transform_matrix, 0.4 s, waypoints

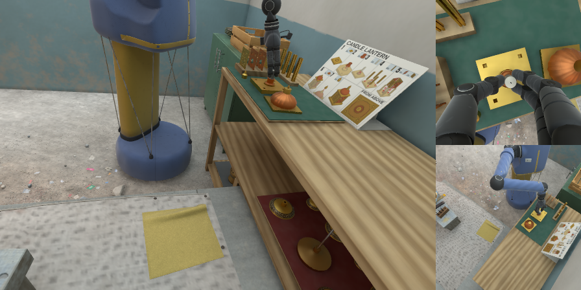R 692 -13 898, 31 7 -95, 38 -92 5, 11, tips 0 -17 177, 15 16 178, -15 16 178. Camera 893 -1065 1191, -28 76 -59, 88 45 16
matrix: 0.873 0.378 0.309 0.692 0.375 -0.924 0.072 -0.013 0.313 0.053 -0.948 0.898; gripper: 0.011; thumb: 0.000 -0.017 0.177; index: 0.015 0.016 0.178; middle: -0.015 0.016 0.178

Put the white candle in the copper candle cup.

matrix: 0.873 0.378 0.308 0.692 0.375 -0.924 0.072 -0.013 0.312 0.053 -0.949 0.913; gripper: 0.013; thumb: 0.000 -0.019 0.177; index: 0.015 0.018 0.178; middle: -0.015 0.018 0.178
